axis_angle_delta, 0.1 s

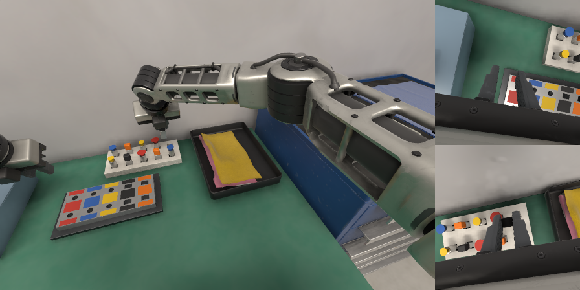R 659 -42 118, 54 -3 -84, -5 -100 0, 17. L 562 254 120, 50 -2 -87, -5 -100 0, 28. Base. Head -20 40. Camera 120 -29 466, 72 -26 -64, -34 -94 0

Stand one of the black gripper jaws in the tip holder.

right position: -2.3 2.2 0.4; rotation: -0.72 0.53 0.45 0.1; gripper: 0.0
left position: 0.0 0.0 0.0
base: 0.0 0.0 0.0
